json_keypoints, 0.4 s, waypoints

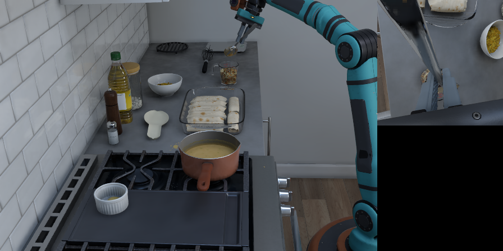R 556 -538 220, 40 20 -89, 88 20 44, 9. Camera 532 1488 811, 12 -89 -44, -99 -10 -5
{"arm": {"points": [507.5, -561.9, 326.9, 542.9, -540.5, 213.3, 568.7, -534.8, 226.2]}}

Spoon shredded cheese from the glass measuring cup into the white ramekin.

{"arm": {"points": [500.1, -585.8, 302.3, 558.9, -541.2, 207.2, 575.7, -547.9, 216.5]}}
